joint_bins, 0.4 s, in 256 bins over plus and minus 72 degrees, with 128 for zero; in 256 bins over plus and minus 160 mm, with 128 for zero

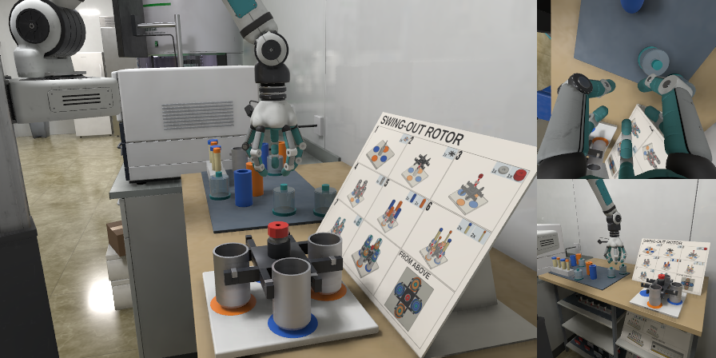R joints 37 35 114 -1 31 18, 441 -286 146, 0 -1 -100, 59 -81 0, 63, tips 0 -40 146, 38 -12 147, 23 31 146, -23 32 147, -37 -12 147. Torso joints 839. Base. Camera -87 -1059 376, 53 80 -27, 83 -56 -3

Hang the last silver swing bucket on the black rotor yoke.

107 125 133 129 126 152 101 128 128 128 128 128 128 128 128 128 128 128 128 128 128 128 128 128 128 128
